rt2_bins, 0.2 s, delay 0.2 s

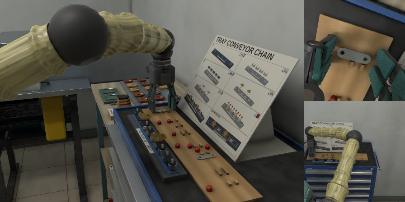R 776 91 989, 0 0 -100, 99 16 0, 64. Camera 568 -935 1400, 15 92 -35, 99 -17 -1

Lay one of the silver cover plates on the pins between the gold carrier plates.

0 128 128 127 128 128 128 110
